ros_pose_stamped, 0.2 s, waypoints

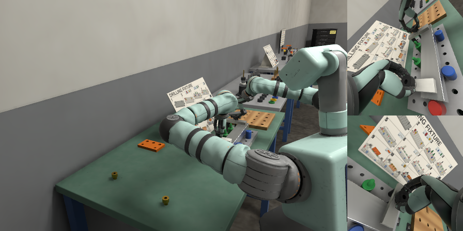R 672 -212 119, -1 -1 -100, 94 34 -1, 27, tips 11 21 104, 20 60 105, 5 60 105. L 551 -6 118, -1 1 -100, -94 34 1, 26, tips 14 -20 104, 20 -59 105, 5 -60 105. Base. Camera -258 661 589, 83 -45 -34, -49 -87 -4
right_pose: {position: {x: 0.6716, y: -0.2124, z: 0.1187}, orientation: {x: -0.575, y: -0.818, z: 0.006, w: 0.001}}
right_gripper: {position: 0.0271}
right_thumb: {thumb_x: 0.0113, thumb_y: 0.0206, thumb_z: 0.1041}
right_index: {index_x: 0.0198, index_y: 0.0602, index_z: 0.1052}
right_middle: {middle_x: 0.0045, middle_y: 0.0604, middle_z: 0.1050}
left_pose: {position: {x: 0.5512, y: -0.0059, z: 0.1184}, orientation: {x: 0.573, y: -0.819, z: -0.005, w: 0.001}}
left_gripper: {position: 0.0264}
left_thumb: {thumb_x: 0.0136, thumb_y: -0.0204, thumb_z: 0.1042}
left_index: {index_x: 0.0205, index_y: -0.0589, index_z: 0.1051}
left_middle: {middle_x: 0.0047, middle_y: -0.0599, middle_z: 0.1047}
base: {forward: 0.0000, left: 0.0000, turn_left: 0.000}

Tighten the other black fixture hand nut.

right_pose: {position: {x: 0.6713, y: -0.2122, z: 0.1189}, orientation: {x: -0.747, y: -0.664, z: 0.006, w: 0.003}}
right_gripper: {position: 0.0121}
right_thumb: {thumb_x: 0.0155, thumb_y: 0.0413, thumb_z: 0.0979}
right_index: {index_x: 0.0184, index_y: 0.0492, index_z: 0.1028}
right_middle: {middle_x: 0.0045, middle_y: 0.0490, middle_z: 0.1016}
left_pose: {position: {x: 0.5520, y: -0.0064, z: 0.1182}, orientation: {x: 0.370, y: -0.929, z: -0.003, w: 0.003}}
left_gripper: {position: 0.0122}
left_thumb: {thumb_x: 0.0146, thumb_y: -0.0410, thumb_z: 0.0978}
left_index: {index_x: 0.0183, index_y: -0.0476, index_z: 0.1023}
left_middle: {middle_x: 0.0048, middle_y: -0.0491, middle_z: 0.1008}
base: {forward: -0.0001, left: 0.0000, turn_left: 0.000}
